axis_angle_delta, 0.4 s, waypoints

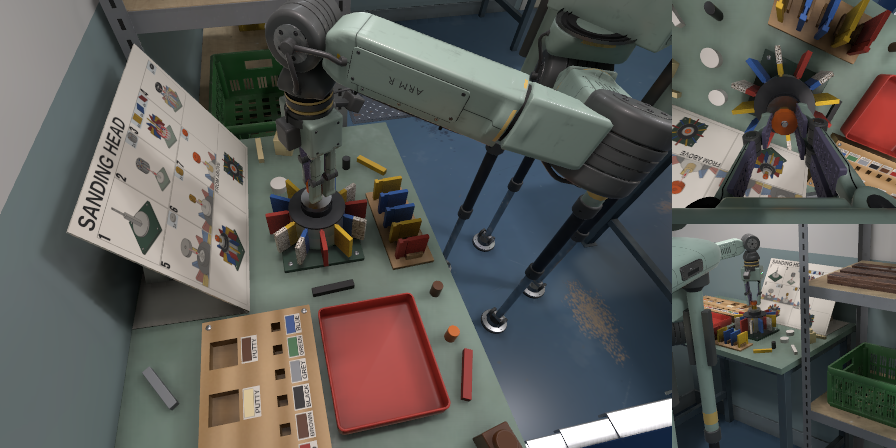R 731 -88 949, 0 0 -100, 0 100 0, 29. Base. Camera 939 286 1392, -34 -51 -79, -83 56 0

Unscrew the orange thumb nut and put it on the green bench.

position: 0.0 0.1 0.0; rotation: 0.01 0.00 1.00 55.8; gripper: 2.0
base: 0.0 0.0 0.0
